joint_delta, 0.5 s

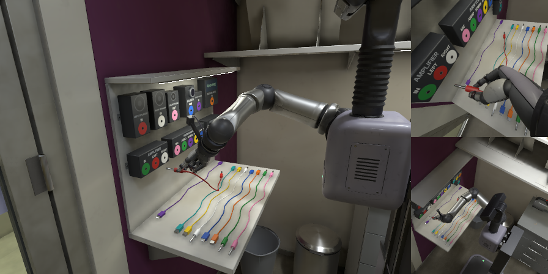R joints 107 14 78 103 66 89 23, 527 72 211, 70 42 -57, 8 -85 -52, 3, tips 12 27 105, 14 49 106, 5 38 55, -8 36 49. Torso joints 804. Base. Camera 143 675 534, 42 -86 -30, -90 -43 -4

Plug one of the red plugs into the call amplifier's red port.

R495467520411538525536497t501509498i501490497m500500500r500500500 B500500500
